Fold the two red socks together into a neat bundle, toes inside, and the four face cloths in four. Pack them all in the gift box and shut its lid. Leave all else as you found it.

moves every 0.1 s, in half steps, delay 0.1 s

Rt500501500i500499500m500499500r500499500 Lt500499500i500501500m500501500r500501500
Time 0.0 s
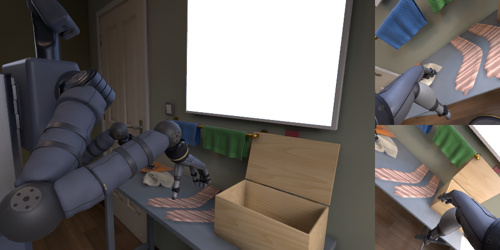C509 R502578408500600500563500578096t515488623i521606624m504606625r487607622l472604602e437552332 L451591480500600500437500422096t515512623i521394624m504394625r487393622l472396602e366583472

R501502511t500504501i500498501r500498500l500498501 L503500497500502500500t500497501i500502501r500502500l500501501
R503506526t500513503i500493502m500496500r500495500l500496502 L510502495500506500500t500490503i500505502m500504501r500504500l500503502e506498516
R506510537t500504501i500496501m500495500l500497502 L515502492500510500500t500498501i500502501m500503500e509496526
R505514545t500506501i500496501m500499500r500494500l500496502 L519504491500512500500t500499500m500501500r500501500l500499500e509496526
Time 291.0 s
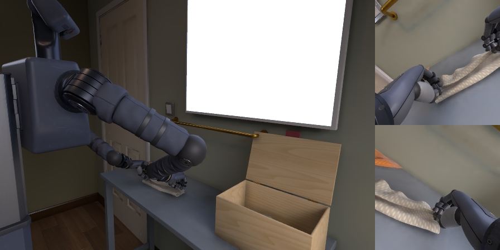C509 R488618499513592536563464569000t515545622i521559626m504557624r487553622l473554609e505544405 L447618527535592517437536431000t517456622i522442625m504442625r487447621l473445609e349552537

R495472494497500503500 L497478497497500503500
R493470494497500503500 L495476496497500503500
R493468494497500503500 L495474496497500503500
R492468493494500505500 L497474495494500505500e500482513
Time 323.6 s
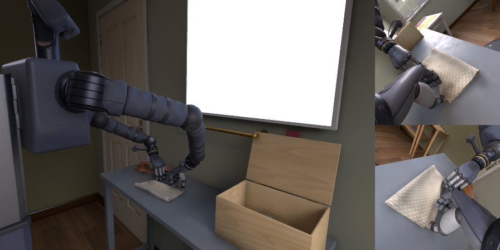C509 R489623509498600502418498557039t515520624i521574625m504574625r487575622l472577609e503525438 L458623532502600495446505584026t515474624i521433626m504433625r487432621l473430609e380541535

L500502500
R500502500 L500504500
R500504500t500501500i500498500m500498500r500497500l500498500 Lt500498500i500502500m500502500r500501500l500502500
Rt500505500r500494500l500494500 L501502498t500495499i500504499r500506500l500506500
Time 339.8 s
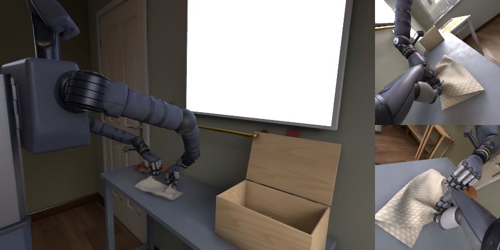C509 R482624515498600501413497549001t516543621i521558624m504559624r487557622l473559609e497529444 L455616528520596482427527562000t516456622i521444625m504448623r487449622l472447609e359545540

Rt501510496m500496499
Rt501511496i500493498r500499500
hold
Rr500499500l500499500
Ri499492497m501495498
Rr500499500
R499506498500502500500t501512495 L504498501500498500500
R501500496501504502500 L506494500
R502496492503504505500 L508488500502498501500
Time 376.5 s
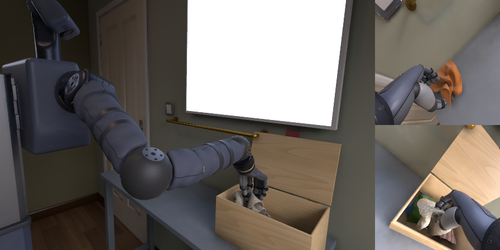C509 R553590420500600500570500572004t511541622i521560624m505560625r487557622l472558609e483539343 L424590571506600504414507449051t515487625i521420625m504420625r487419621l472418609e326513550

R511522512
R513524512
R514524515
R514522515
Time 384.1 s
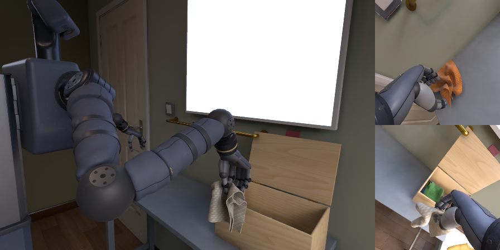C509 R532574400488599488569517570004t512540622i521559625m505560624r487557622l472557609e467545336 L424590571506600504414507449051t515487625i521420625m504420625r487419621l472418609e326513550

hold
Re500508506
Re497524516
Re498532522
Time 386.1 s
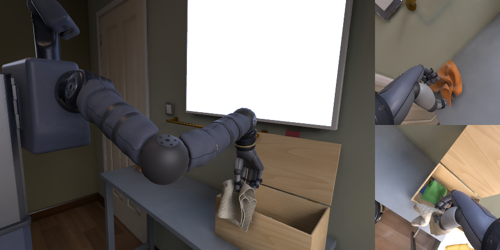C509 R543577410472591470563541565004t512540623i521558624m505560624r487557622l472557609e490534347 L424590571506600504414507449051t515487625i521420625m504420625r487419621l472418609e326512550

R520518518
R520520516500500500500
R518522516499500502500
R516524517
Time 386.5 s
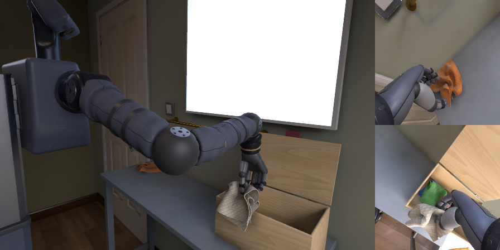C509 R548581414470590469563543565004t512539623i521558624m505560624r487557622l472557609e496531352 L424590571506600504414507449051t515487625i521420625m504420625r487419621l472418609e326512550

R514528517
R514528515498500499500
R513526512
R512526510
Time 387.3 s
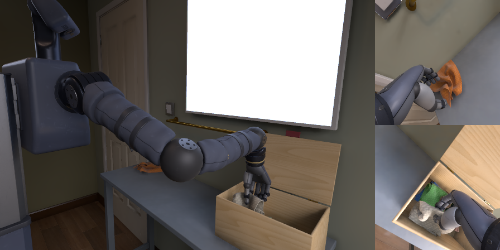C509 R553593419469590468562544564004t512539623i521558624m505560624r487557622l472557609e498538362 L424590571506600504414507449051t515487625i521420625m504420625r487419621l472418609e326512550

R507524506
R507524506
R507524506
R506522508
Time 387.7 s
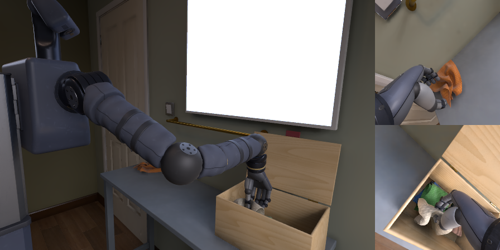C509 R555599421469590468562544564004t512539623i521558624m505560624r487557622l472557609e498542365 L424590571506600504414507449051t515487625i521420625m504420625r487419621l472418609e326512550

R505520506
R503518503
R503516503
R503514503
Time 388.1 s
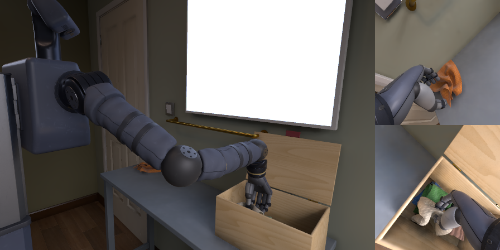C509 R556604422469590468562544564004t512539623i521558624m505560624r487557622l472557609e498544367 L424590571506600504414507449051t515487625i521420625m504420625r487419621l472418609e326512550

R503510503
hold
R500502500
hold
hold
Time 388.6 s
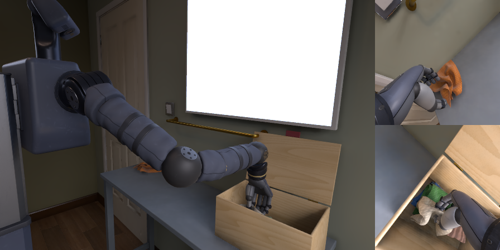C509 R556605422469590468562544564004t512539623i521558624m505560624r487557622l472557609e498545369 L424590571506600504414507449051t515487625i521420625m504420625r487419621l472418609e326512550

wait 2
R501500502502500499500
R503502503503502497500
R505504506503502497500
R507506506503500497500
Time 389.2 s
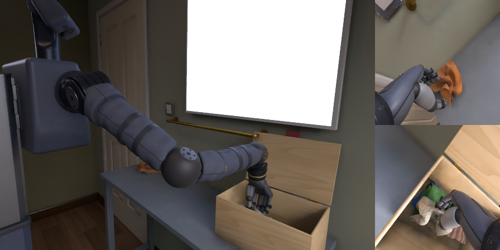C509 R557606423470590469563543565004t512539623i521558624m505560624r487557622l472557609e498545369 L424590571506600504414507449051t515487625i521420625m504420625r487419621l472418609e326512550

R508504507505500497500
R508504507505500497500
R507502506503500497500
R507502506503500497500
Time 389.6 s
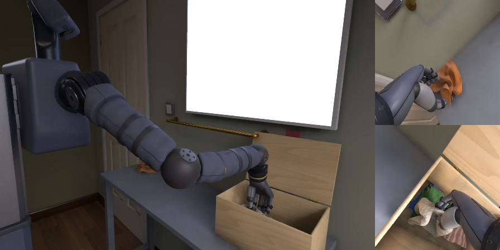C509 R558607424472592472564539566004t512540623i521558624m505560624r487557622l472557609e498546369 L424590571506600504414507449051t515487625i521420625m504420625r487419621l472418609e326512550

R507502506503500497500
R508502507503500497500
R508502509503500497500
R506500508503500497500
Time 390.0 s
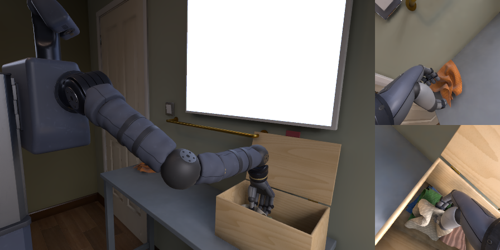C509 R560607426475593474565536567004t512540623i521558624m505560624r487557622l472557609e497547370 L424590571506600504414507449051t515487625i521420625m504420625r487419621l472418609e326512550

R507500506
R508500507503500497500
R508500509
R507500506
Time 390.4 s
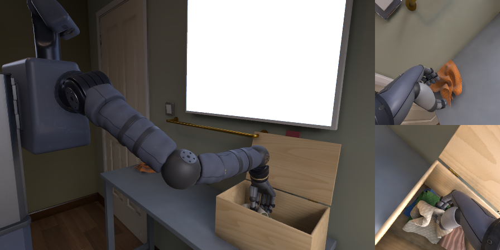C509 R562608428476594476566533568004t512540623i521558624m505560624r487557622l472557609e498547372 L424590571506600504414507449051t515487625i521420625m504420625r487419621l472418609e326512550

R503500503501500498500
hold
hold
hold
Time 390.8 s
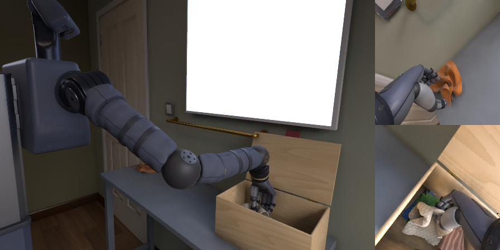C509 R563608429478595477566532568004t512540623i521558624m505560624r487557622l472557609e498548372 L424590571506600504414507449051t515487625i521420625m504420625r487419621l472418609e326512550

hold
R502502501
R502504501
R502506501
R501508502502502499500
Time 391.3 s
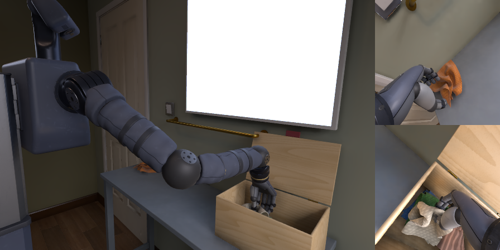C509 R563608429478595477566532568004t512540623i521558624m505560624r487557622l472557609e498548373 L424590571506600504414507449051t515487625i521420625m504420625r487419621l472418609e326512550

R501508502
R501506502
hold
R500502500
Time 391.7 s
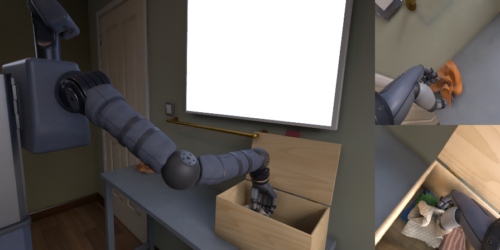C509 R564610429478595478567531568004t512540623i521558624m505560624r487557622l472557609e497549373 L424590571506600504414507449051t515487625i521420625m504420625r487419621l472418609e326512550

hold
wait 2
R498494499500498500500
R496490499t505510496i499495498m500497499r501500500l500502500
R497486497501498498500t504495500i500505500m499506500r500509500l499509501
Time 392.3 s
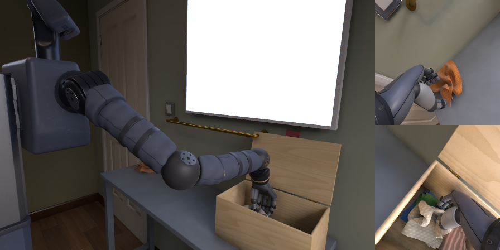C509 R564610429478595478566531568004t512540623i521558624m505560624r487557622l472557609e497549373 L424590571506600504414507449051t515487625i521420625m504420625r487419621l472418609e326512550

R498486499t503491502i500505501m499504501r500507500l500508500
R500486500t503481502i500514501m499512501r500514500l500510500
R500484500t501489502i500506501m500504501r500504500l501505500
R500484500501500498500t500490500i500508500m500507500r500508500l501509500
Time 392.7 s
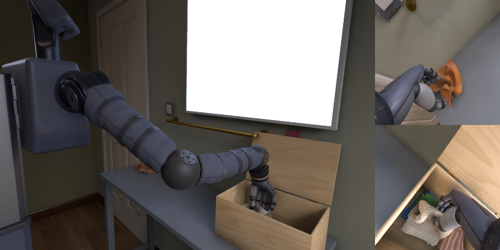C509 R563607429479595478566530569020t515531624i521565625m504566625r487566622l472566609e498548371 L424590571506600504414507449051t515487625i521420625m504420625r487419621l472418609e326512550

R500486500t500498500i500501500m500502500r500502500l500505500
R500486500t500496500i500503500m500504500r500504500l500505500
R500486500502500499500i500502500r500502500l500503500
R498486499t500498500
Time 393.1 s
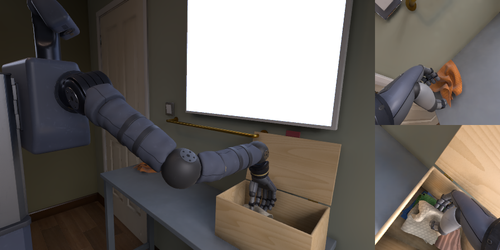C509 R563604429480596478566530569034t515522624i521571625m504572625r487572622l472574609e498546370 L424590571506600504414507449051t515487625i521420625m504420625r487419621l472418609e326512550

R499486498m500501500r500501500
R499484498
R498484499502500499500
R498486499
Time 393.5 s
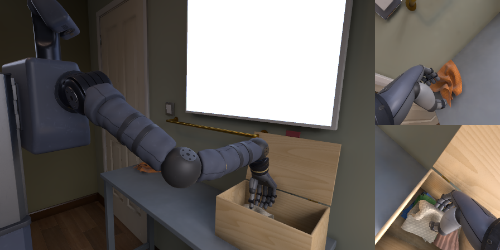C509 R563600429481596479567528569038t515520624i521573625m504574626r487574622l472576609e498545369 L424590571506600504414507449051t515487625i521420625m504420625r487419621l472418609e326512550

R498486499t500499500r500501500
R499486498
R499486498501500498500
R499486498
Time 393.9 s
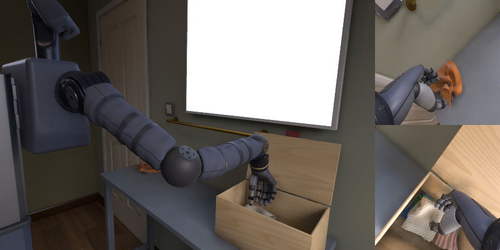C509 R563597428481596480567527569039t515520624i521573625m504574626r487575622l472576609e498544366 L424590571506600504414507449051t515487625i521420625m504420625r487419621l472418609e326512550

R498488499502500499500
R498492499
hold
hold
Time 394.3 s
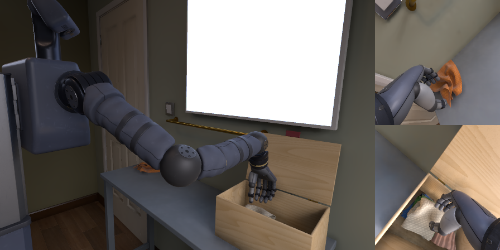C509 R562595428483597481567525570039t515520624i521573625m504574626r487575622l472576609e498543365 L424590571506600504414507449051t515487625i521420625m504420625r487419621l472418609e326512550

hold
R498500499t500503500i500499500m500499500r500498500l500498500
R492500500t500509498i500496499m500497499
R488500499498502501500t500504500i500499500m500499500
R488500499t500507499i500496500m500497500r500496500l500497500
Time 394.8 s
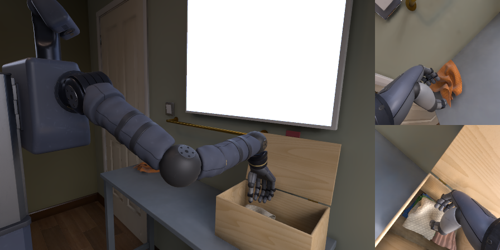C509 R561595428482597481567526570032t515525624i521571625m504572625r487573622l472574609e497543365 L424590571506600504414507449051t515487625i521420625m504420625r487419621l472418609e326512550

R490500499t500499500i500501500m501500500
R490500499t500506499i500496500m500497500
R490500499499500502500t500497501i500501500m500499500
R488500499t500504500i500497500m500498500
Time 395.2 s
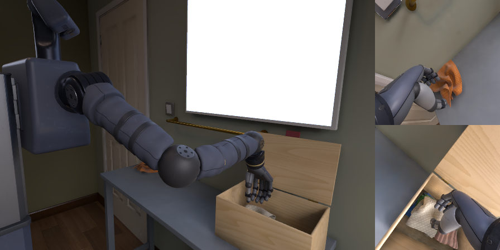C509 R559595428482596480567527569026t515528623i521569625m504570625r487569622l472572609e497543363 L424590571506600504414507449051t515487625i521420625m504420625r487419621l472418609e326512550

R488502499t500497501i500499500r500497500l500496500
R490502499499500502500t500504499i500497499m500498499
R490502499t500500501i500499500m500498500l500498500
R490502499498500501500t500503499m500499500l500499500
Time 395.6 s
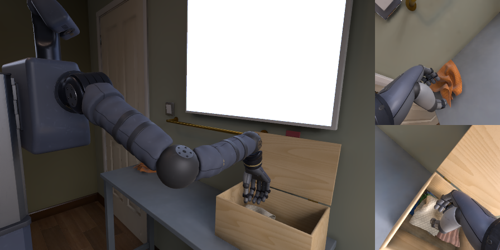C509 R556595428480596480567528569024t515529624i521567625m504568625r487567622l472569609e496542362 L424590571506600504414507449051t515487625i521420625m504420625r487419621l472418609e326512550

R488502499t501510498i500496500m500498500
R488502499t500502500i500497500m500496500r500496500l500496500
R490502499i500497500m500496500
R490502499499500502500i500501500m500501500
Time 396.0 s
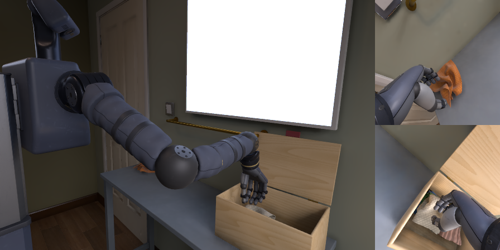C509 R554596427480596479567529568016t515533624i521564625m504564625r487564622l472566609e495542360 L424590571506600504414507449051t515487625i521420625m504420625r487419621l472418609e326512550

R490504497t500504499i500498500m500500499
R490506497498500501500t500500501m500498500
R490504497t500505499m500498500r500498500l500498500
R490504499t500500501i500498501m500498501r500497500l500497500
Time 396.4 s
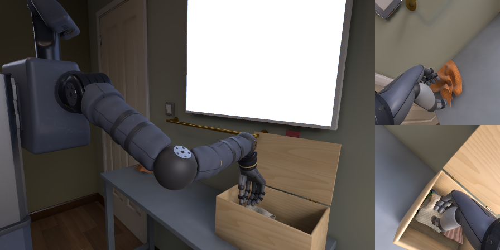C509 R552597427479595478567531568015t515533624i521563625m504564625r487563622l472565609e495542360 L424590571506600504414507449051t515487625i521420625m504420625r487419621l472418609e326512550

R492506500499500502500t500501500i500497500m500496500
R492508498t500499500i500501500m500501500
R492508498t500508498i500496499m500498500
R492508498t500499500i500501500m500501500
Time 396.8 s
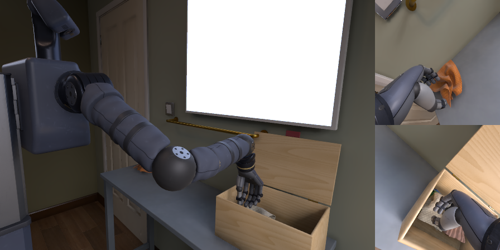C509 R550598426478595477566531568012t515535624i521561625m504562625r487560622l472562609e494542359 L424590571506600504414507449051t515487625i521420625m504420625r487419621l472418609e326512550

R492508498498500501500t500505498i500496499m500497499
R492508498t500497501i500499500m500498500r500499500l500499500
R494510500t500502500m500499500
R496510501t501507498i499497499m500499500
